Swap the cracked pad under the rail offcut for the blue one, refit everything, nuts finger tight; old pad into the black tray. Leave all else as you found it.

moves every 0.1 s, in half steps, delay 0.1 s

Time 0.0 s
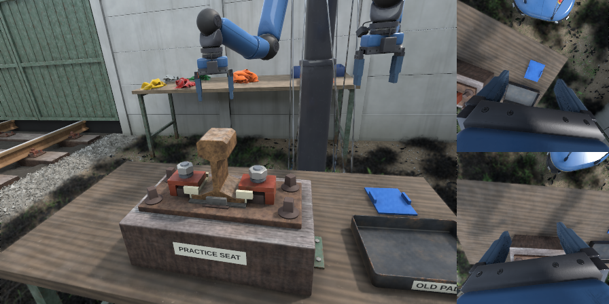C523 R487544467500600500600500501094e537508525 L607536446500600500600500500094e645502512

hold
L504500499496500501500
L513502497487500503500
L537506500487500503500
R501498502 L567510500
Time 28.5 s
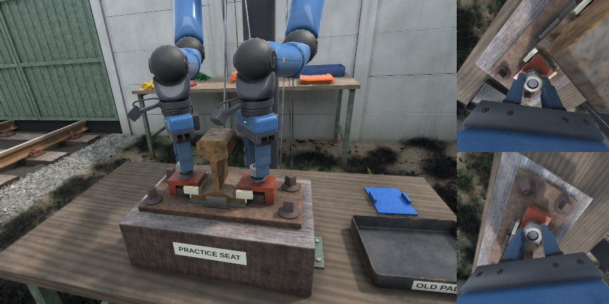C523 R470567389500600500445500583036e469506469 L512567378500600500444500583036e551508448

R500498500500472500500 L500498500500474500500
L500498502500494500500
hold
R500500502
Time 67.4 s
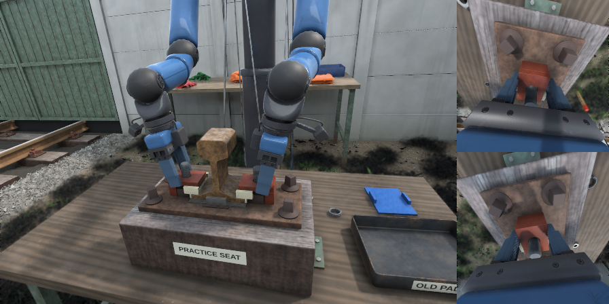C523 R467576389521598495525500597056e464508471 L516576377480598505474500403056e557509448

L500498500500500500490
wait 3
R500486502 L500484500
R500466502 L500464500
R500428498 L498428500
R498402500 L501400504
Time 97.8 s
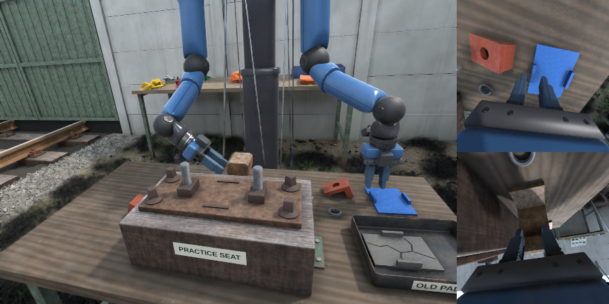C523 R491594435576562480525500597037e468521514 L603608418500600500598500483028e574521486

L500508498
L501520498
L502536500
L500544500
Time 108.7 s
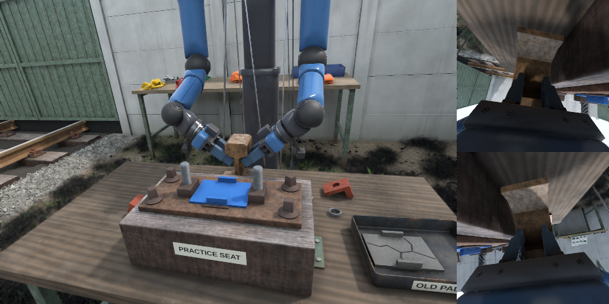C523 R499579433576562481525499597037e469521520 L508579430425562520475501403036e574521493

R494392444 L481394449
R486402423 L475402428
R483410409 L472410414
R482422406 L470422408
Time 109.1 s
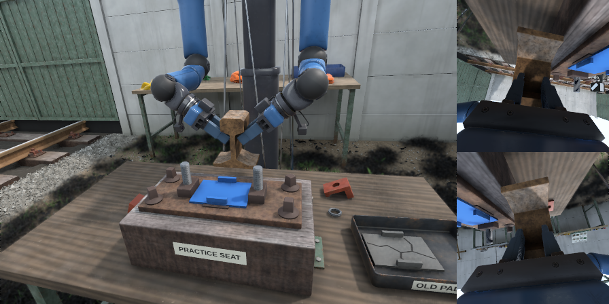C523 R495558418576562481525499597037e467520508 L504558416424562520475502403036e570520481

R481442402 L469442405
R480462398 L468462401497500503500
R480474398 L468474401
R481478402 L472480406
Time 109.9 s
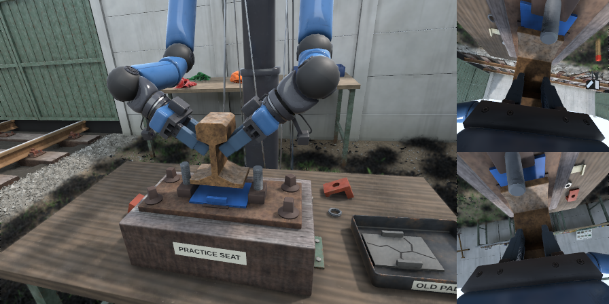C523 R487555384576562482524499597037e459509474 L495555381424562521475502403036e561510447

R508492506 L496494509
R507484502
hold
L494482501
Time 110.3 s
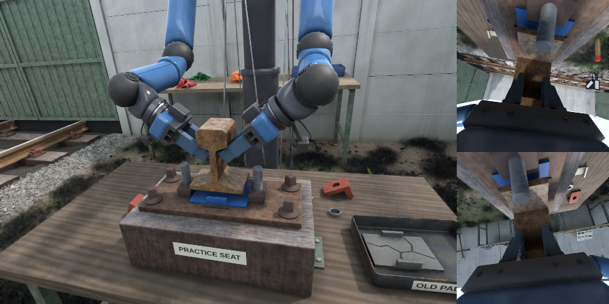C523 R487557384576562481524499597037e459509474 L495557382424562520475501403036e561510447

hold
hold
hold
hold
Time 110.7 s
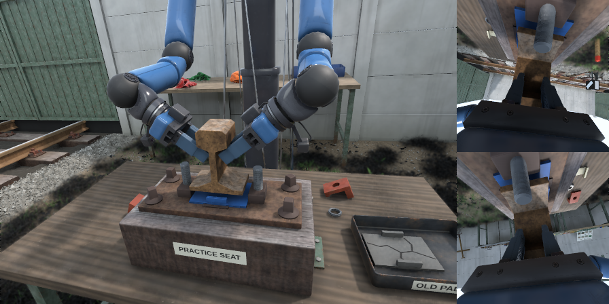C523 R487557384576562482524499597037e459509473 L495557382424562520475501403036e561510447

R508482500 L497482503
R508486498 L496486501
R507494496 L496494501
R508500498 L496500501
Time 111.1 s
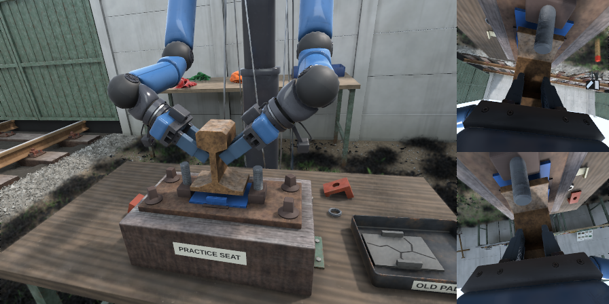C523 R487558384576562481524499597037e459508473 L495558382424562520475501403036e561509447

R506502499 L495504503
R506502500 L495502503
R506500500 L495502505
R506500500 L497504505
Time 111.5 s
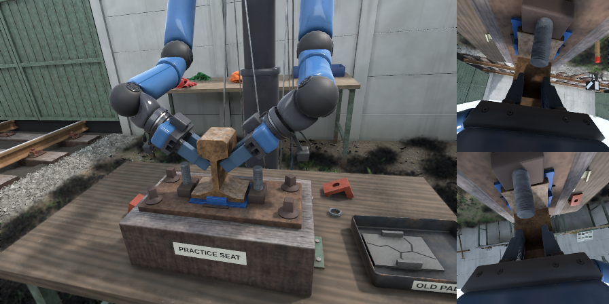C523 R487563384576562481524499597037e459508472 L495563381424562520475501403036e561509446

R506504500 L497508505
R506508500 L496508501
L496506499
hold
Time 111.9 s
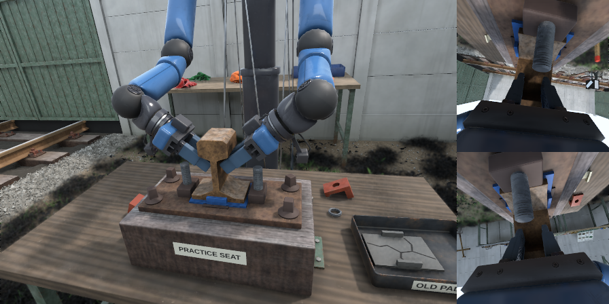C523 R487564384576562481525500597037e459507471 L495564382424562520475500403036e561508445

hold
hold
R497490503 L506490500
R487482505 L516482498
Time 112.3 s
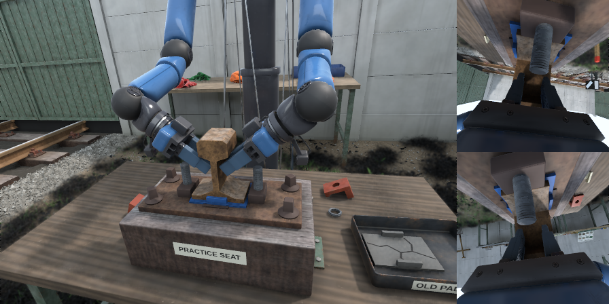C523 R487564384576562481525500597037e459507471 L495564382424562520475500403036e561509445

R471476507 L529474493
R462470512500500500540 L539468492500500500540
R460472521501500504540 L541472500499500494540
R463480534503500512540 L539480515497500486540
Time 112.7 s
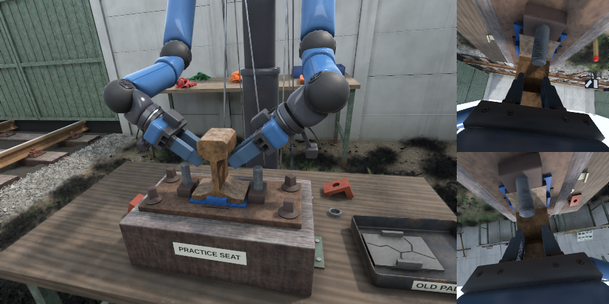C523 R481558386576562480525500597038e457509474 L502559380424562519475500403036e564510447

R464492563507500529540 L542492543493500471540
R462504594512500547533 L547506573491500455540
R457516616514500556500 L554516591488500443529
R453528623515500560500 L560528596485502440500
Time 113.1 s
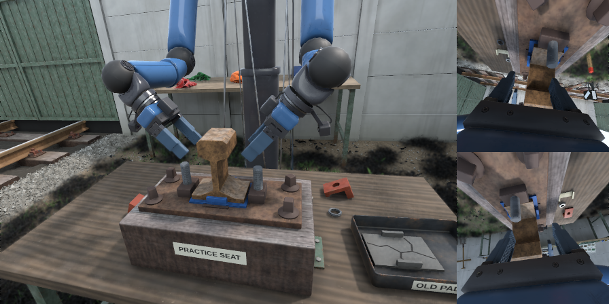C523 R472558401557581485525500597081e461516490 L512558391443581515476500403076e565517463

R454554617517500558500 L558552590485500442500
R457578606516500554500 L554576581486500446500
R459590599515498552500 L552590575489500449500
R460596593514498548500 L549596572490500453500
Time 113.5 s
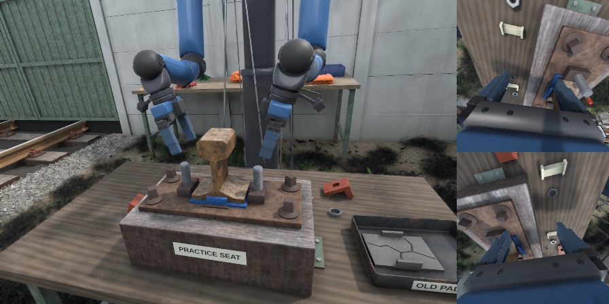C523 R461574429514599496525500597093e467520510 L526574412486599503476500403092e569520482

R463600588511500545500 L546598567489502455500
R467600581510500541500 L540600560490502459500
R478602557507500529500 L527604543493500473500
R489598530504500516500 L514598523497500486500
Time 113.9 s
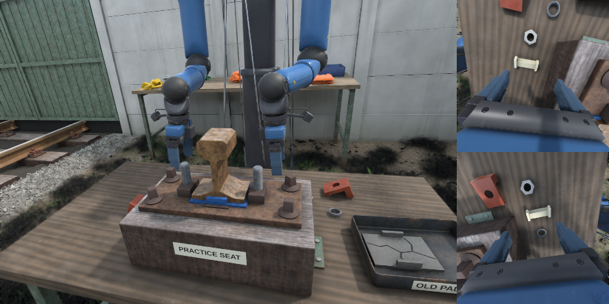C523 R455596446485599504525500597093e469521521 L534596425515599496475500403092e573521489

R494570510 L506568507499500494500
R498536500 L500536502
R500514500 L500514500
R502504501 L500504500
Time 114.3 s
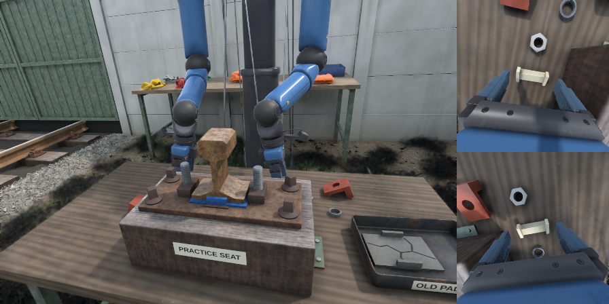C523 R454606447483598505525499597093e469521519 L535607426518598495475500403092e571521487

hold
R500498500
hold
hold
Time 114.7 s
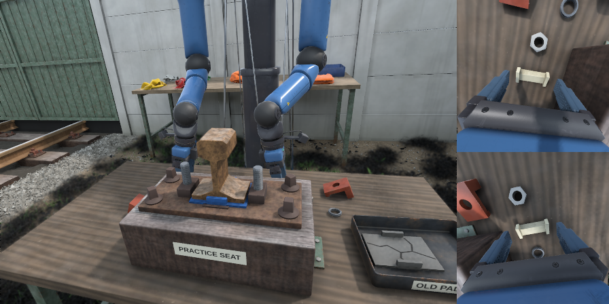C523 R454607447483598505525500597093e469521519 L535607426517598495475500403092e571521487

hold
hold
hold
R500508500499498502500 L500508502
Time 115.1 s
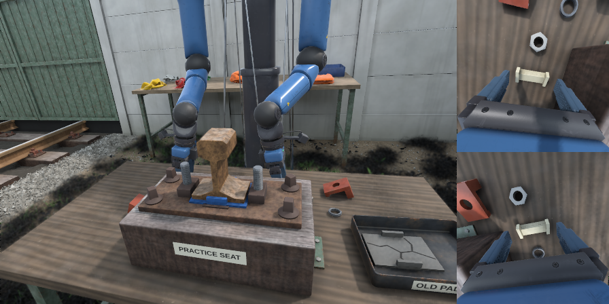C523 R454607447483598505525500597093e469521519 L535607426517598495475500403092e571521487

R500520498 L500518500
R500536498500498500500 L500534498
R500544498 L500544500
R500538500 L500538500
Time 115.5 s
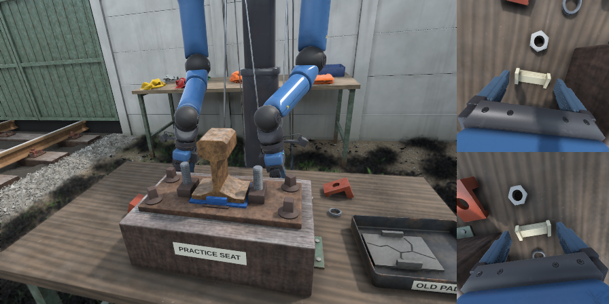C523 R454614446482598504524500597093e469521516 L535614426517598496475500403092e569520485

R500522500500500500460 L500522500500500500460
R500510502500500500460 L500510500500500500460
R500504502498500500460 L500504502500500500460
hold
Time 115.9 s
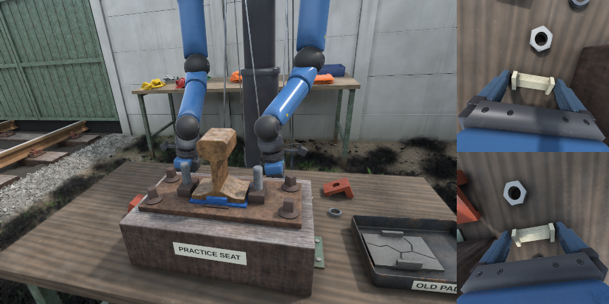C523 R454617446482598504524500597093e468521514 L535617426518598496475500403092e568520483

L500500500500500500460
R500500500502500500460 L500500500500500500490
R500500500502500500490 L500500500500500500490
R500500500500500500490 L500500500500500500490
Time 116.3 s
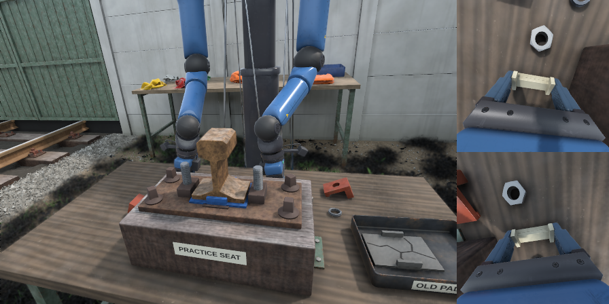C523 R454617446482598504524500597077e468521514 L535617426518598496475500403077e568520483

R500500500500500500490
hold
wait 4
R500488500 L500488500
R500472500 L500470500
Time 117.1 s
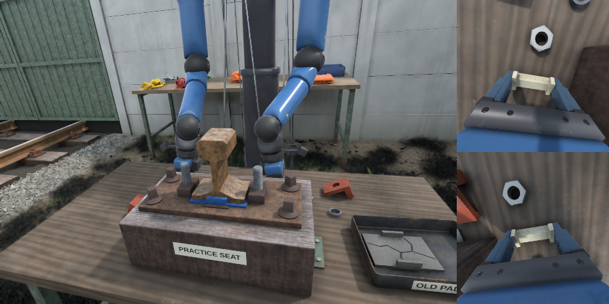C523 R454617446482598504524500597077e469521514 L535617426518598496475500403077e568520484

R500438500 L500438500
R502406500 L500408500
R504386493500500498500 L496386493500500502500
R509380479499500496500 L491380482503500503500
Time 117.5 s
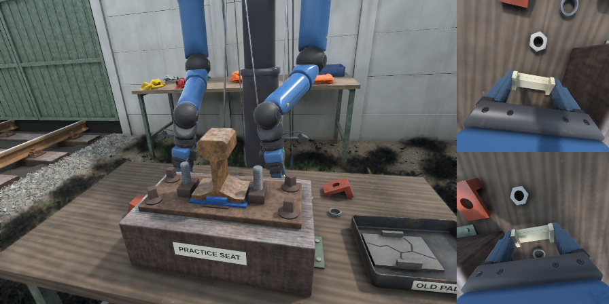C523 R454601446482598504524500597077e469521521 L535601426517598495475500403077e573521489

R518386450497500488500 L478386462504498509500
R528394423497500482500 L464394439504498517500
R532400407496500478500 L456402425505500521500
R534406400496500476500 L453406419508500523500
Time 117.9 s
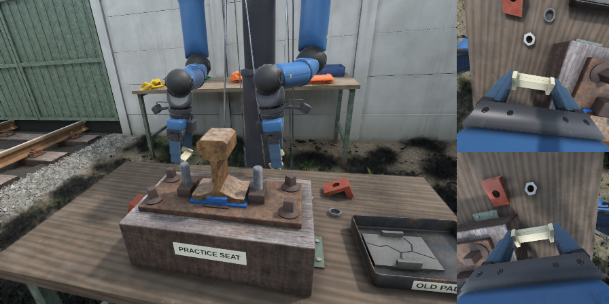C523 R459577434492600501524501597077e468520511 L529577416507600498476500403077e568520482

R538412397494500477500 L452412417508500523500
R539422395494500475500 L452422415506500523500
R543446386493500473500 L446446411505500528500
R543472379493500471500 L443474407505500530500
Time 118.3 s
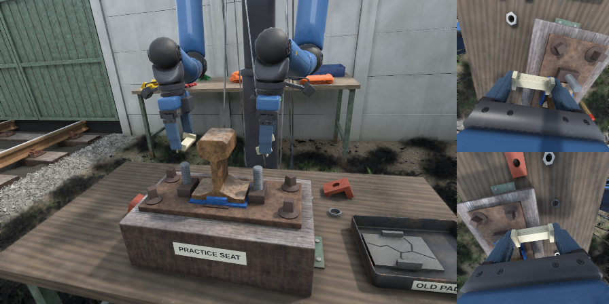C523 R467559411511599497524500597077e466516488 L518559398489599503476501403077e560516463

R542500388493500473500 L449502412507500527500
R534526407493502479500 L456526427505500521500
R521554443495502487500 L474554455502500514500
R509570479 L490570484
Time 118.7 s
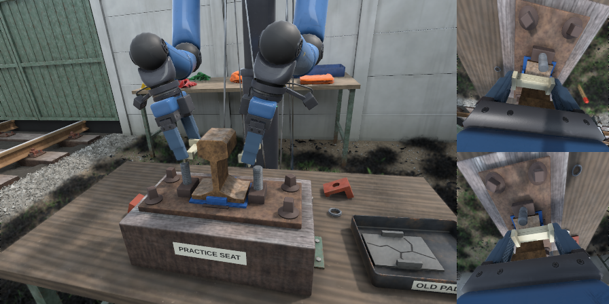C523 R475561388528596493524500597077e465508472 L508561380472596509475501403077e555509448

R504558499498500499500 L498558500
R501536504 L499534504
R499518504 L501516504
hold
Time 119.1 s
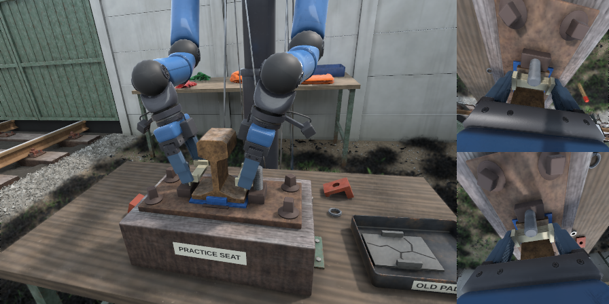C523 R476571387530595492524500597077e465508471 L507572379470595508475500403077e555509448

L502504500
R500502500 L500502500
hold
hold
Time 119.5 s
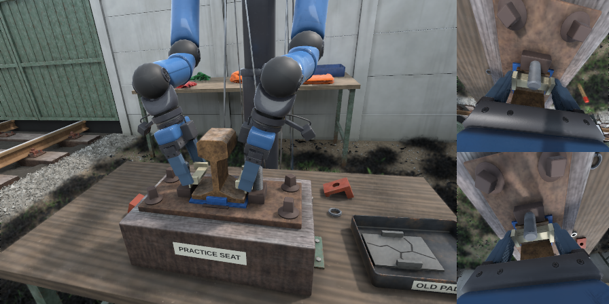C523 R476572387530595492524500597077e465508471 L507572379470595508475500403077e555509448

hold
R500504500 L500504502
R502510500 L499510504499500502500
R502512500 L499512502
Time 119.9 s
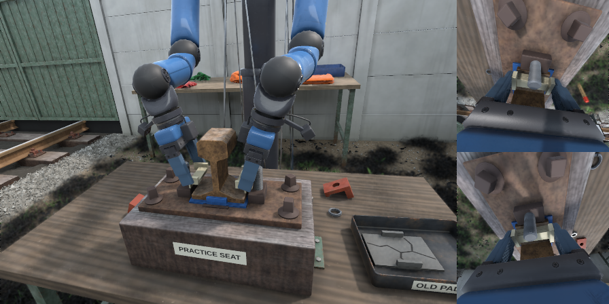C523 R476573387530595492524500597077e465508471 L507573379470595508475500403077e555509448

R500512500 L500512502
R497508503 L504506501
R493504504 L506504500
R495504503496502499500 L504504499496500501500
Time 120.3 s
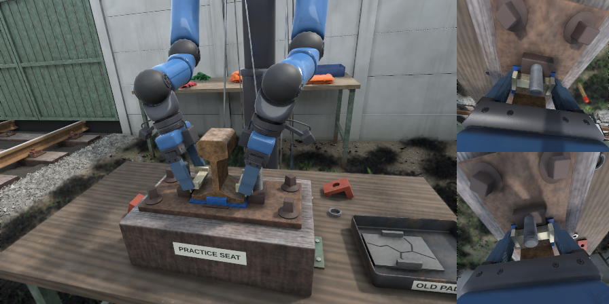C523 R475575387530595492524500597077e465508471 L507575380469595507475500403077e556509449

R499506502490500502500 L502508500492498500500
R499510502485500506500 L502508501486498502500
R500508500483500506500 L502508501483500504500
R500506498488500503500 L501506498488500503500
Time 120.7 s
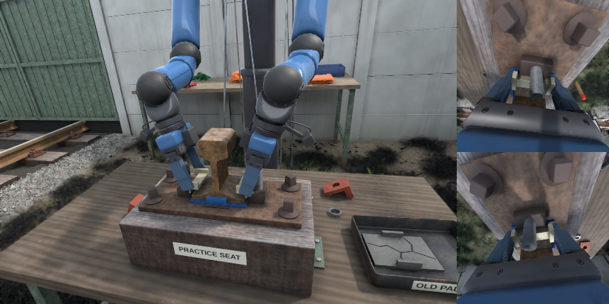C523 R475577388528595484525509597077e465511477 L507577380467595500475492403077e558512454

R499502496496500501500 L499504496
R499504494508500498500 L499504494507500496500
R499506496517500496500 L499506496517500496500
R500506500517500496500 L500506498516500496500
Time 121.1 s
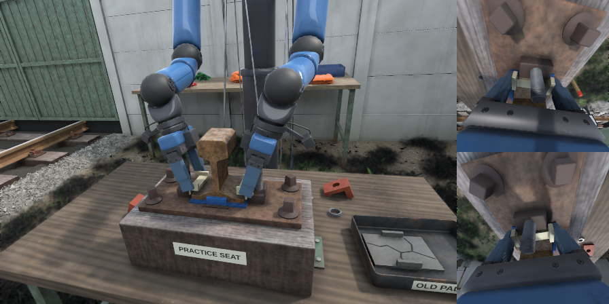C523 R475578387528595485525508597077e465509473 L507578379468595501475492403077e556510450

R500504502512500497500 L500504502512500497500
L501502504
hold
hold
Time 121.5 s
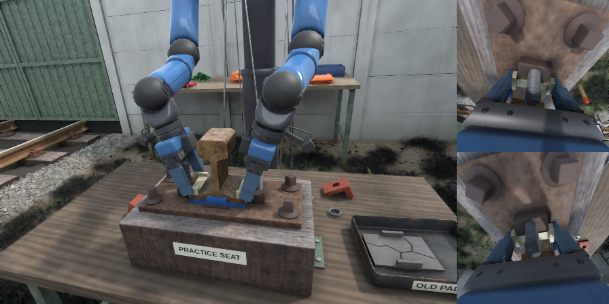C523 R475579387530595492525500597077e465507470 L507579379469595508475500403077e555509447

hold
hold
hold
R502500500
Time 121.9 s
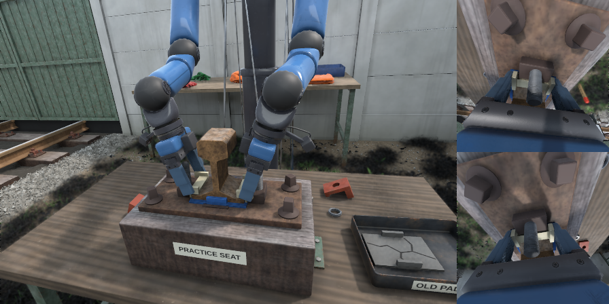C523 R475579387530595492525500597077e465507470 L507579379469595508475500403077e555509447

R502502500
hold
hold
R500502500500500500515 L500502500500500500515
hold
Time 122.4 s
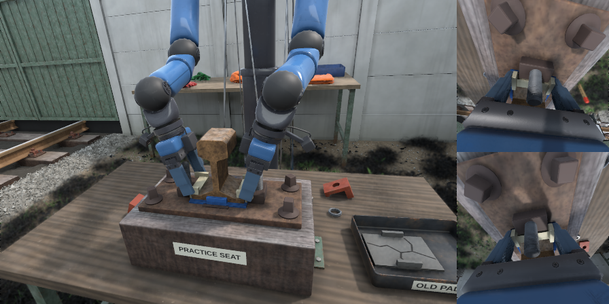C523 R475579387530595491525501597077e465507470 L507579379469595508475500403077e555509447

hold
hold
hold
R500498500
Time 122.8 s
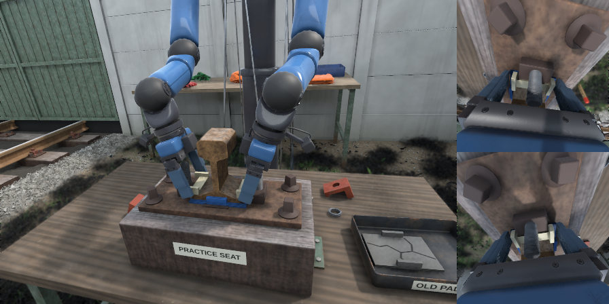C523 R475579387530595492525501597092e465507470 L507579379469595508475500403092e555509447

hold
hold
hold
hold
R500488500 L500488500
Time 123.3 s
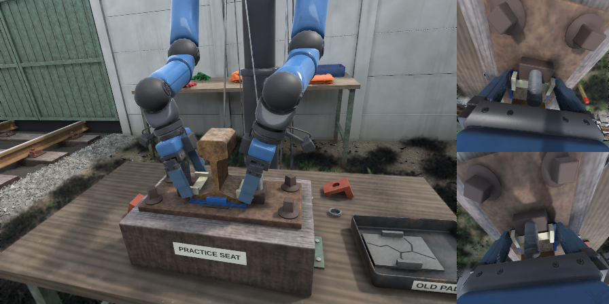C523 R475579387530595492525501597092e465507470 L507579379469595508475500403092e555509447

R500470500500500500482 L500470500500500500482
R499438502500500502500 L503438503
R493416506 L511414510500500498500
R475422517501500506500 L535420524498500492500
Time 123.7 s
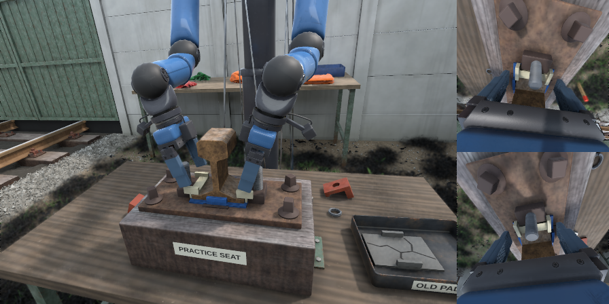C523 R474565388529595492525501597078e465508472 L509564380471595507475499403074e556510450

R456444530505500511500 L565444543497500486500
R438476541506500517500 L590478560497500482500
R429506547505500521500 L604506568497500480500
R427534547505500521500 L607536570496500478500
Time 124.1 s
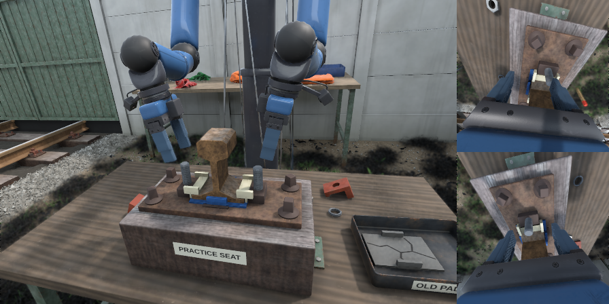C523 R462561395518598495525501597074e463511477 L526560391481598504476499403074e563516463

R429554545507500521500 L605558570496500478500
R431566545507500519500 L602568567497500480500
R431572545505500519500 L599572563495500481500
R433574544505500519500 L597574564495500481500
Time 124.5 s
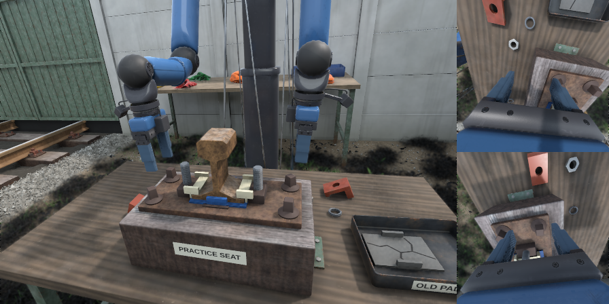C523 R445576406501600500525500597074e462514484 L551576408498600500476500403074e571520483

R432572542505500519500 L597574566495500479500
R433570544505500519500 L597572566495500479500
R435570544503500520500 L597572564495500481500
R436570541503500520500 L594570561495500481500
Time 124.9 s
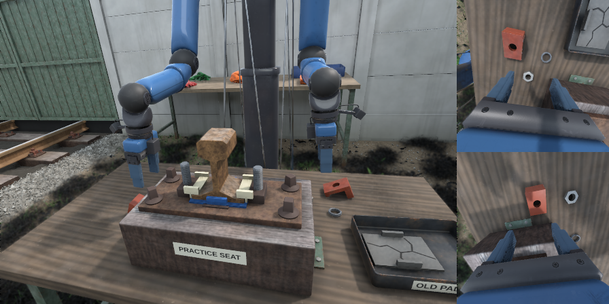C523 R431592416487599503525500597074e460515488 L572592422512599497476500403074e574520500

R442562538504500517500 L587564556496500483500
R457542525503500512500 L560544540497500486500
R476522512502500508500 L532524521
R491510504 L514510507499500496500
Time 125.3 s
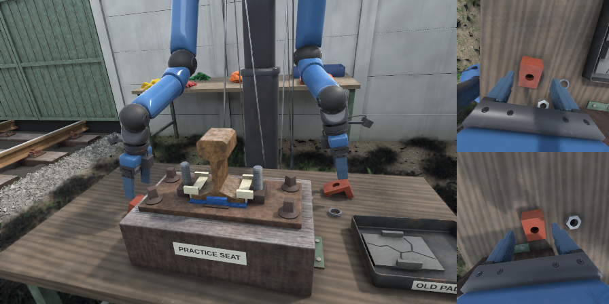C523 R422601421480598506525499597074e459515489 L583601429520598495476500403074e573519508

L507504502
R500500500
L500500500
hold
hold
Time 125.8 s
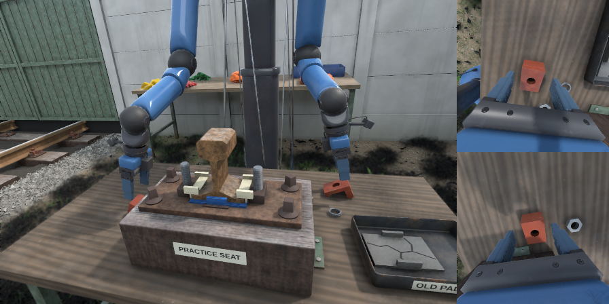C523 R422601421479598506525500597074e459515489 L584601429521598495476500403074e573519508

hold
R500510502 L500510500
R500524502498498500500 L500524500
R500542500 L500542500502502500500
R500552500 L500552500
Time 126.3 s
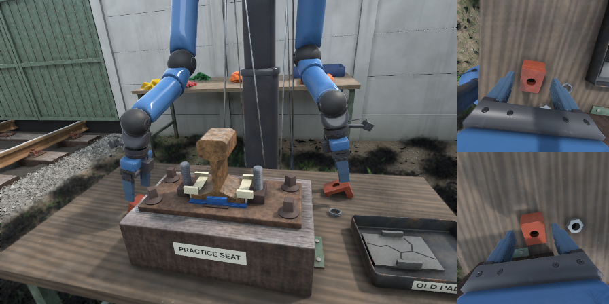C523 R422606421479598505524500597074e458515487 L584606429521598495475500403074e573519506

R500544500 L500544500500500500500
R500528500500500500460 L500528500498500500460
R500514500500500500460 L500514500498500500460
R500504502500500500460 L500504502500500500460
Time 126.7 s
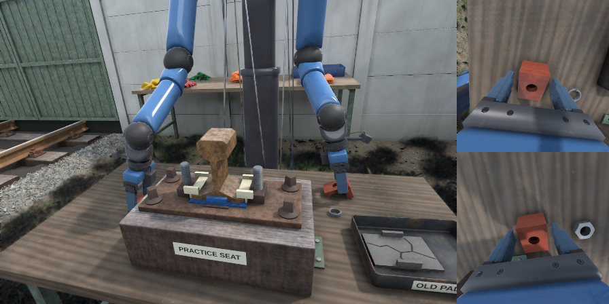C523 R422613421479598505524500597073e457513482 L584613429521598495475500403074e573519504

R500500500500500500460 L500500502
R500500500500500500460 L500500500500500500460
R500500500500500500490 L500500500500500500460
R500500500500500500490 L500500500500500500490
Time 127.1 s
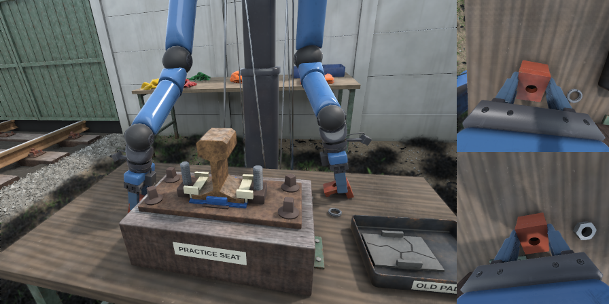C523 R422613421479598505524500597056e456512481 L584614429521598495475500403056e573519503

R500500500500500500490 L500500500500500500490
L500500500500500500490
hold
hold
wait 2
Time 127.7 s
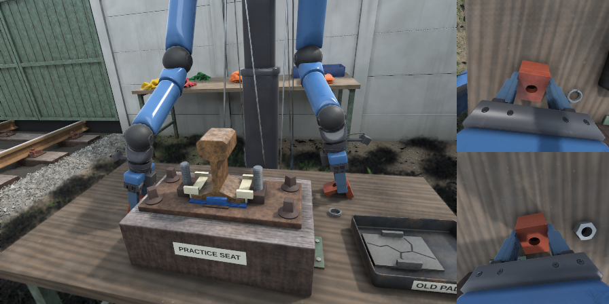C523 R422613421479598505524500597056e456512482 L584614429521598495475500403056e573519503

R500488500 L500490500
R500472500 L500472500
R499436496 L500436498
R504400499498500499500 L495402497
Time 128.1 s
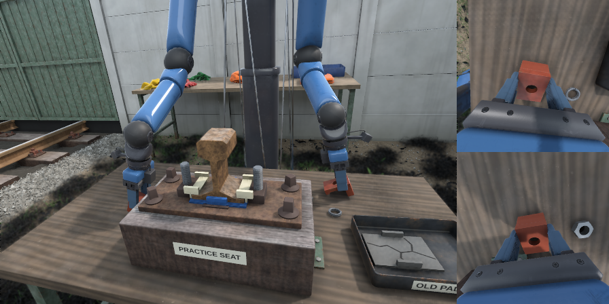C523 R422607421479598506524500597056e458515486 L584607429521598495475500403056e573519506

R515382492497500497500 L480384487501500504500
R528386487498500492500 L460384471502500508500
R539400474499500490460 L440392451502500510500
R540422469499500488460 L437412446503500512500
